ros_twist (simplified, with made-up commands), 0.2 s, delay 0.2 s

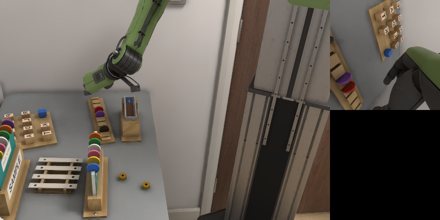R 125 -593 128, -66 -36 -66, 63 -74 -24, 28, tips 15 17 124, 15 76 125, 6 43 74, -10 40 66. Base. Camera 1094 18 787, -78 -30 -54, -38 92 5

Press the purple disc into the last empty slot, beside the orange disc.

twist: {linear: {x: -0.013, y: 0.028, z: -0.096}, angular: {x: 0.26, y: -0.63, z: -0.07}}
gripper: {position: 0.035}
thumb: {thumb_x: 0.000, thumb_y: -0.005, thumb_z: 0.000}
index: {index_x: 0.000, index_y: 0.007, index_z: 0.000}
middle: {middle_x: 0.000, middle_y: 0.000, middle_z: 0.000}
ring: {ring_x: 0.000, ring_y: 0.000, ring_z: 0.000}
cmd_vel: {linear: {x: 0.000, y: 0.000}, angular: {z: 0.00}}
